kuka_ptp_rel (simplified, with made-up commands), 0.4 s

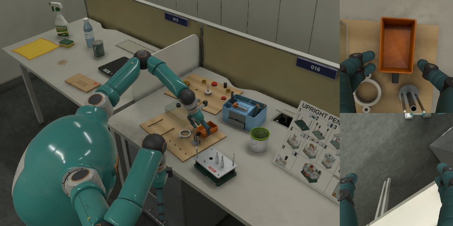R joints 134 100 -65 132 125 -102 -23, 343 -265 225, 0 0 -100, 0 100 0, 126, tips 0 -75 146, 12 74 147, -12 74 147. L joints 129 83 -102 115 -102 73 6, 551 302 47, 29 19 -94, 56 -83 1, 69, tips 0 44 146, 12 -43 147, -12 -43 146. Torso joints 319. Base. Camera 389 -1113 1196, 1 81 -59, 100 -6 -7

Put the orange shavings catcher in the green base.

L: PTP_REL {A1 -1.55, A2 -0.50, A3 -0.34, A4 -0.11, A5 -1.46, A6 -1.23, A7 0.85}
L: GRIP(69.3)
